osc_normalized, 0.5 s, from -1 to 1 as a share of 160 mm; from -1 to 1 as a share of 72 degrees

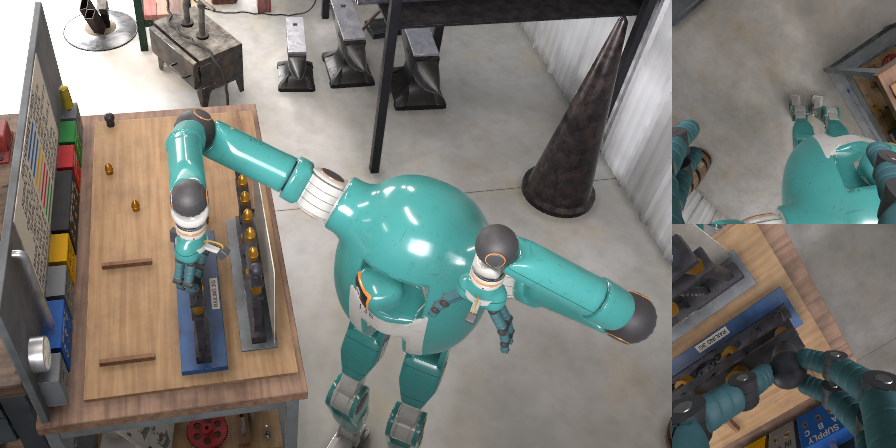R 371 -362 1170, 5 -1 -100, 99 13 5, 16, tips 0 -15 142, 12 18 145, -12 17 145. L 276 208 1275, 0 0 -100, 0 -100 0, 126, tips 0 75 145, 12 -74 147, -12 -74 147. Base. Camera 1161 296 2446, -62 -27 -73, -45 89 6

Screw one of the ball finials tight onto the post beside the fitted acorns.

[0.002, 0.001, -0.089, 0.000, 0.000, 0.000, 0.99, 0.000, -0.007, 0.007, 0.000, -0.006, -0.006, 0.000, -0.007, -0.007, 0.000, 0.000, 0.000, 0.000, 0.000, 0.000, -1.00, 0.000, 0.000, 0.000, 0.000, 0.000, 0.000, 0.000, 0.000, 0.000, 0.000, 0.000, 0.000]
